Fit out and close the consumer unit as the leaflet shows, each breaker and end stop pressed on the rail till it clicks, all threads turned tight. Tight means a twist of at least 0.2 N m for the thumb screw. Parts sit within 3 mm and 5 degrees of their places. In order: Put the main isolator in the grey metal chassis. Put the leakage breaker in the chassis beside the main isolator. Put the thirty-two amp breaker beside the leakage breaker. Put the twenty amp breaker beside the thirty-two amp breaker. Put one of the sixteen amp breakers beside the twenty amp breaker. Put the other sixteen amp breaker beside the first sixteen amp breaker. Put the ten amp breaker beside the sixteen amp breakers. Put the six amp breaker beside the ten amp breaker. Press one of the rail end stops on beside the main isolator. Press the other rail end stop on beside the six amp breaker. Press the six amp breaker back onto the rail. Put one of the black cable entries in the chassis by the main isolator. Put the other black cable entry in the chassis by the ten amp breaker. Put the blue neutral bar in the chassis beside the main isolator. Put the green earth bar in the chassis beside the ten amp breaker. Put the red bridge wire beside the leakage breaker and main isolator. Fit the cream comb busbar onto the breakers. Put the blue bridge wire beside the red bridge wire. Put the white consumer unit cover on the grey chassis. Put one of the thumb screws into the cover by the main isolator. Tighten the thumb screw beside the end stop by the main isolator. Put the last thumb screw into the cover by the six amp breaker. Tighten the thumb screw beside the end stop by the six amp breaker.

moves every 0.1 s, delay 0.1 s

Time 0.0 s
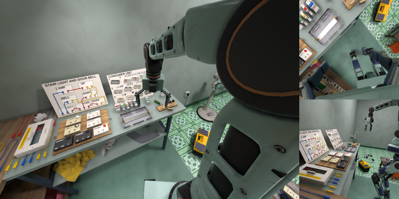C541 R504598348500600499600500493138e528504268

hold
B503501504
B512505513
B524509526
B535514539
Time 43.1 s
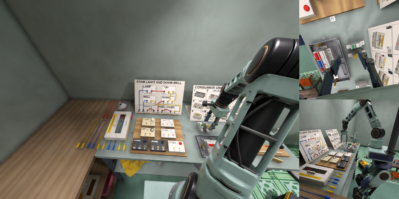C541 R601647355500600499505501600062e565522298

R496505509
hold
hold
hold
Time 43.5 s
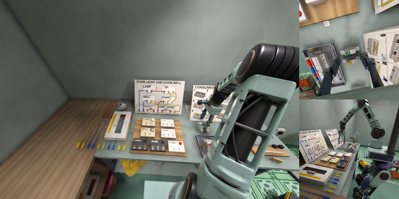C541 R599649358500600500504500600065e565523300

R500500500
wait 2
R500503501500500500497
R500506502
R500510502500501500496
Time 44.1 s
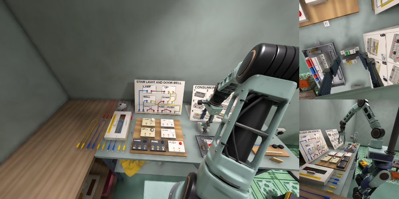C541 R599650359500600500504500600062e566524300

R500514502
R500518501
R501518501e501508510
R500514500
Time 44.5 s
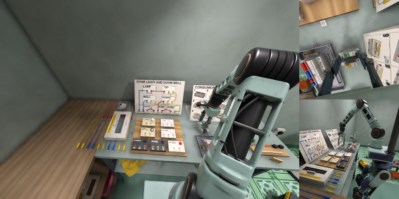C541 R599656359500600500505500600061e567527304

R499509500
R500504500
hold
hold
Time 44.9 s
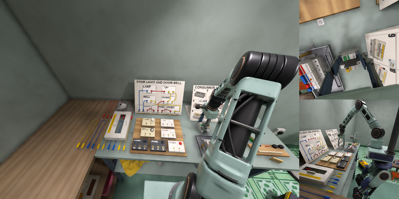C541 R599660359500600500505500600061e567528305

R500500500500500500472
hold
hold
hold
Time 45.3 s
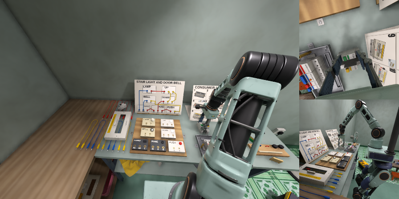C541 R599660359500600500505500600049e567529305

hold
hold
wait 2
R500497500
R500492499
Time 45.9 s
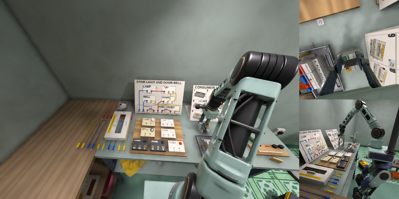C541 R599660359500600500505500600044e568528305

R500483497500500501500
R500473493501500502500
R501464486502500503500
R504459478502501503500
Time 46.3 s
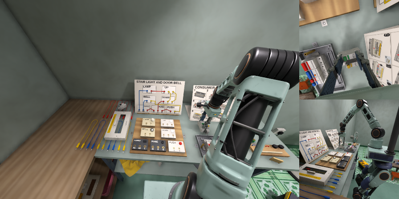C541 R599653358499600501505499600044e566525301

R512463471
R520470464
R527480460500500500500
R533488458499500498500
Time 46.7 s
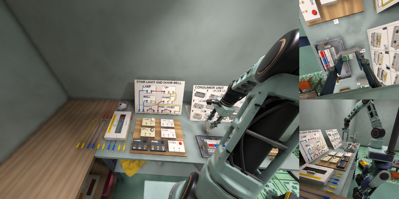C541 R606636343496600504506497600044e564514283

R535498460498501498500
R535505461497501498500
R528514466498501498500
R520521472499501498500
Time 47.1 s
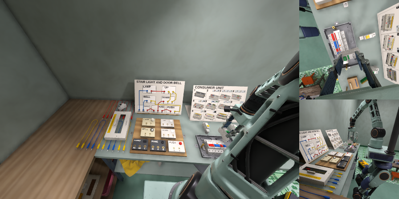C541 R620636326499600501507499600044e568514279

R511525484499501498500
R504526492
R501526497
R500524499
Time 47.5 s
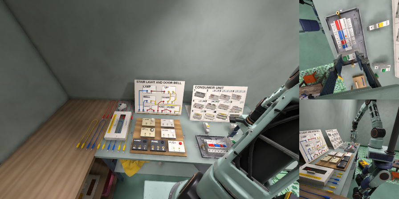C541 R624647319500600500508500600044e573517281

R500518500
R500511500
R500504500
hold
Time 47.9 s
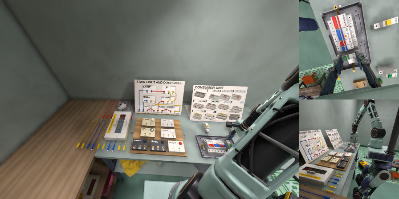C541 R624654319501600500508500600044e576520283

hold
R498501500
R497502500
R496504501
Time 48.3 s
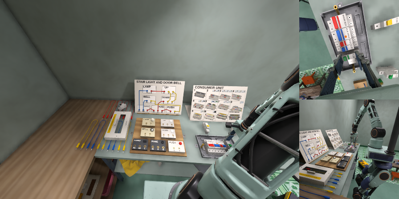C541 R624655319501600500508500600044e576520283

R495506501501500501500
R496507500
R498507500
R499507500
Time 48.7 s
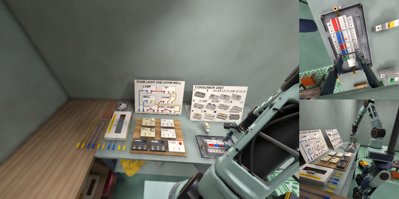C541 R622657319500600501508499600044e577520284

R500506500
R500507500
R500508500
hold
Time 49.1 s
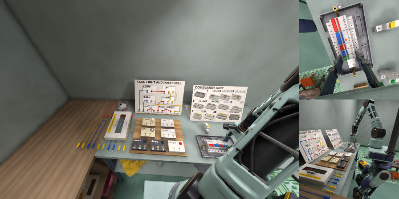C541 R622658319500600501508499600044e578521284

hold
R500503500
R500501500500500500512
R500500500
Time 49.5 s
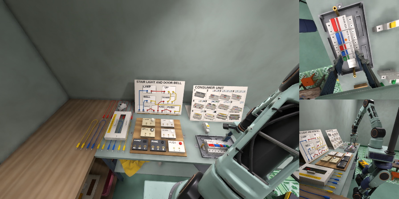C541 R622658319500600501508499600045e577521285

hold
hold
R500499500
R500496500
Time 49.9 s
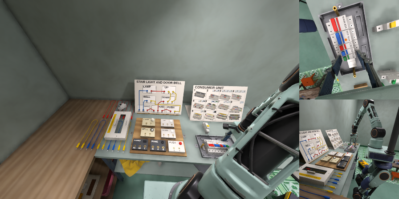C541 R622658319500600501508499600056e577521284

R500492500
R500484500
R501477501
R505474504500501500500
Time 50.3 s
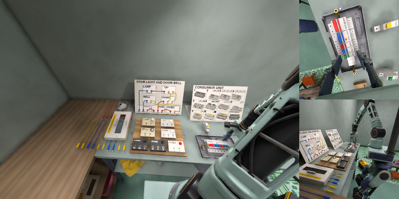C541 R622652319500600501508499600056e574518282

R512475510500502500503
R523482520500503500500
R532490528500504500503
R537497533499505500500e520523524
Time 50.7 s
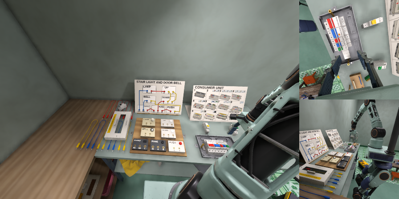C541 R632643327500600501513499599060e576520284

R540500535499505500500e523529527
R540503535500505500500e524532525
R541505535501505499504
R539509534501505499500
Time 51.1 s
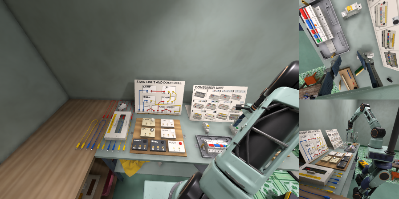C541 R650644342499600500521500598064e587535296

R534513530500504499500
R526513522500503499500
R517510514501502499500
R508504507
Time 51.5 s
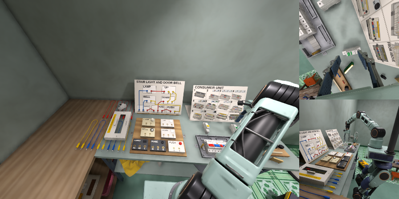C541 R661649352499600499525501597064e596551302

hold
hold
hold
R500503500
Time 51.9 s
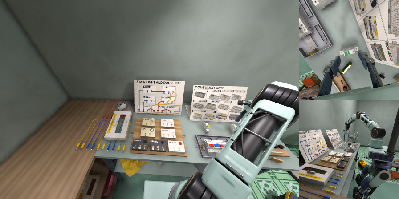C541 R662649353500600500526500597064e596551303

R500506500500500500497
R500511501
R500514501
R499517500
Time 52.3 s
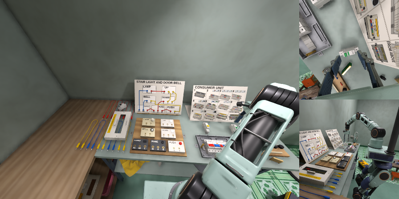C541 R662654353500600500526500597061e596553303

R499517500
R500514500
R500509500
R500504500
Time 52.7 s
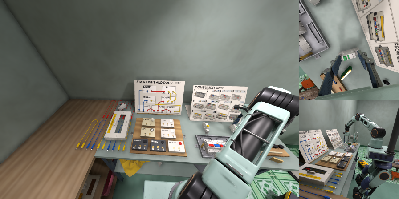C541 R662659353500600500526500597061e597555304

hold
hold
R500500500500501500471
hold
hold
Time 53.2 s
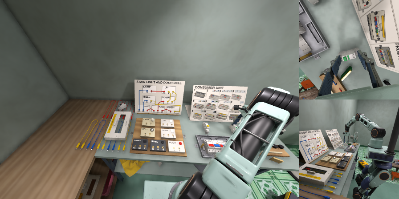C541 R662660353500600500526500596056e597556304

hold
hold
hold
hold
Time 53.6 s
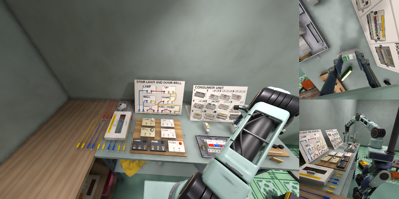C541 R662660353500600500526500596044e597556304

hold
R500497500
R500492500
R498482498500499500500
R495473494
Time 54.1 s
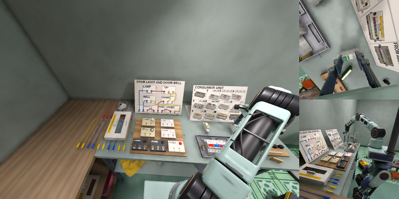C541 R661656353500600500526500597044e596553303

R486469484500498500500
R477471474500496500500
R469474466500495500500
R464479462499495500500
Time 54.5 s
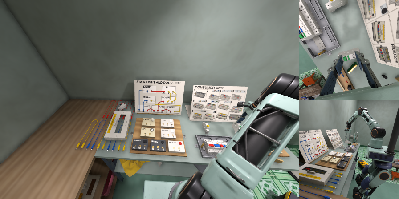C541 R654645345501600501522499598044e591540298

R461483459499494501500
R462488459499494501500
R466497462499495501500
R469507467499495501500
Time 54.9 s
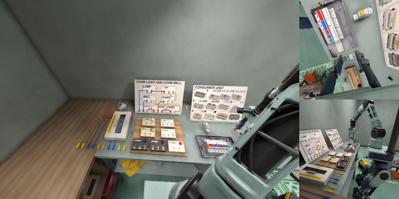C541 R635639325501600501512499599044e575519283

R480517478
R490523488499498501500
R495526495
R498525499
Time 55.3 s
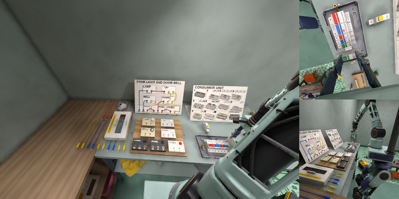C541 R629648319500600500509500600044e576519282

R500518500
R500512500
R500505500e500502504
Re499501503
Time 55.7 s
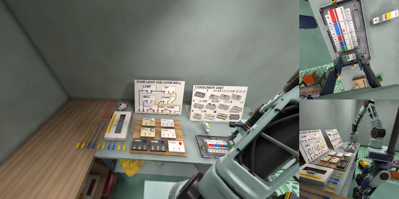C541 R628654319500600500509500600044e578521283

hold
hold
R499501500
R498502500501500500500
R496503500
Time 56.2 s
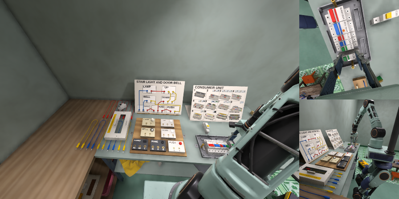C541 R628654319501600500509500600044e578521284

R495504500
R496505501
R498506500
R499506500
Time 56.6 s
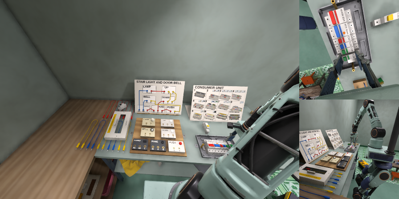C541 R627657319501600501509499600044e578522285

R500506500
R501505500
R501506500
R501507500500500500500
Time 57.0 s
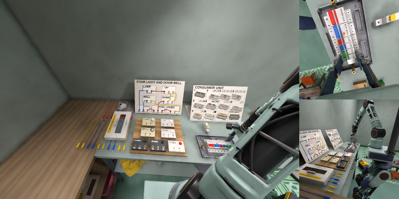C541 R627658319500600501509499600044e579522285

R501508500
hold
hold
R501504500
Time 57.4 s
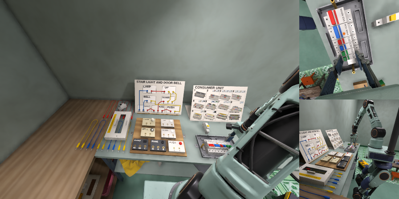C541 R627658319500600500509500600044e580523286

R500501500500500500512
R500500500
hold
hold
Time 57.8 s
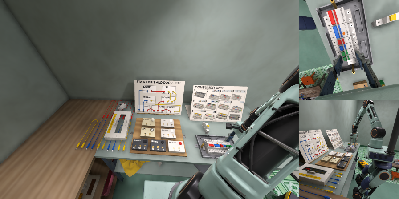C541 R626658319500600500509500600056e579522285

R500499500
R500496500
R500491500
R500483500
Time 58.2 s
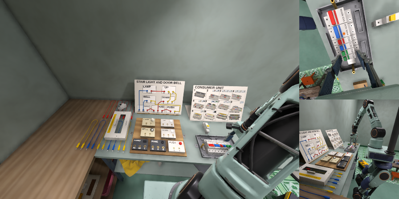C541 R626658319500600500509500600056e579522285

R500476501
R497474507
R493475517500500500503
R487483531
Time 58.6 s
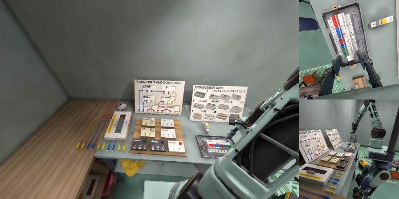C541 R625647321500600501509499600056e573517282

R482492542500499500503
R479499549
R478502550500499500500
R479507548
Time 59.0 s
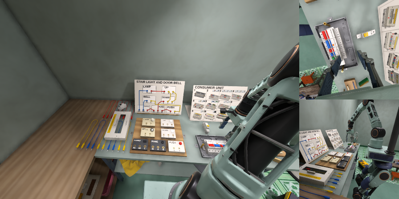C541 R619643337500600500508500600061e570519288

R481512542500499500503
R487513531
R492510520
R496506509
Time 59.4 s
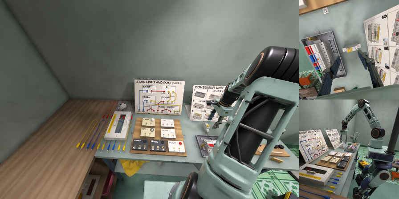C541 R611648356500600499506501600064e570526300

hold
hold
hold
R500502500
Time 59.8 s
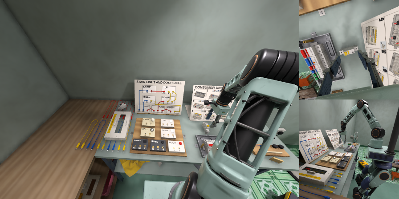C541 R610649358501600500506500600064e570526301

R500505500500500501497
R500511500e500505506
R500515500500500500500e500506508
R499518500
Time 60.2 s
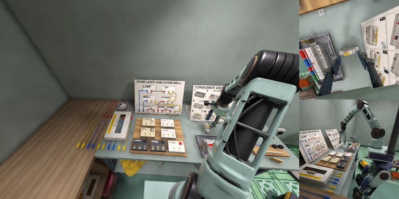C541 R610653358500600500507500600061e571528303

R500517500
R500514500
R500509500
hold
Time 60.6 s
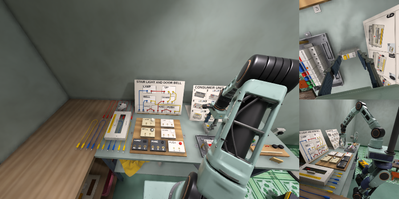C541 R610659358500600500506500600061e572531305

hold
R500500501500500500471
hold
hold
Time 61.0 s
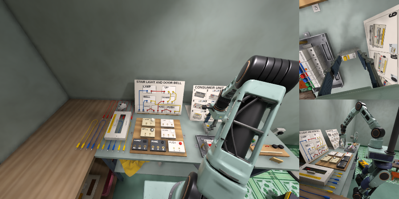C541 R610660358500600500506500600059e572531305

hold
hold
hold
hold
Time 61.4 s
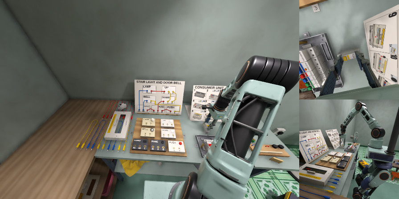C541 R610660358500600500506500600044e572531305

hold
R500496500
R501492499
R506483496501500501500
R513474492
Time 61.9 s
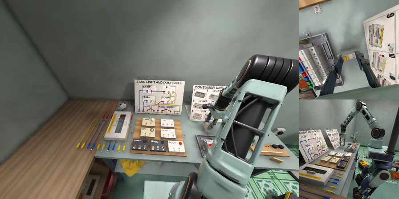C541 R611656357500600500506500600044e572529303

R521468484501501502500
R525467474
R528469464500500500500
R528473457
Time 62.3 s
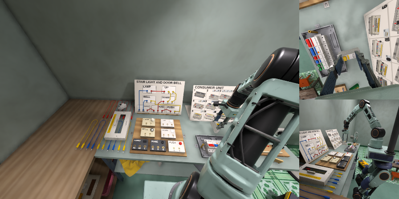C541 R620644349498600502507498600044e573525295

R527480452499500499500
R524488451499500499500
R519501456
R513513463499501499500
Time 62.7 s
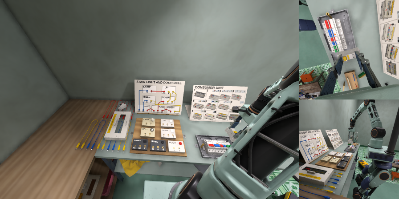C541 R632637326499600502507498600044e574518281

R508523475
R504527487499501500500
R501528495
R500525498
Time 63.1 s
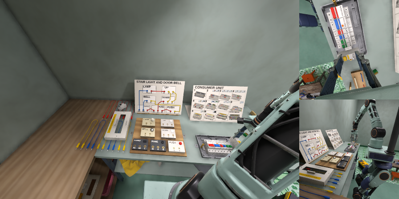C541 R633648318499600501508500600044e579521281

R500518500
R500512500
R500506500
hold
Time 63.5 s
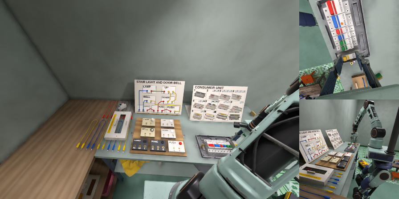C541 R634654318500600501508499600044e581523283

hold
hold
R498500500
R497501500
R496503501
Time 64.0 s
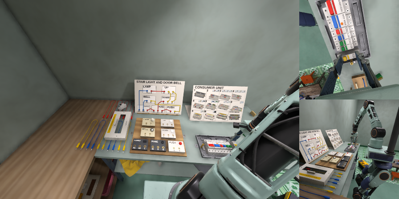C541 R633655318500600501508499600044e581523283

R495504501
R496506500
R497506500
R499506500
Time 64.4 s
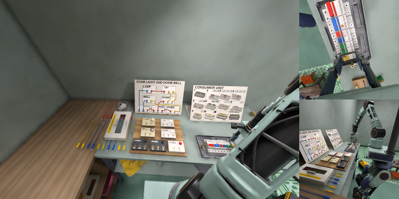C541 R631657318500600501508499600044e581523284

R499505501
R500505500
R500506500
R500507500
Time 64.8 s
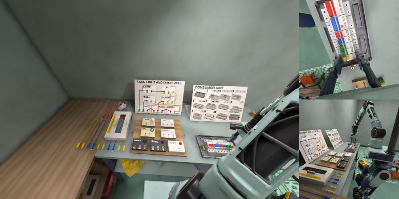C541 R632658319500600501508499600044e583524285

hold
R500508500
hold
hold
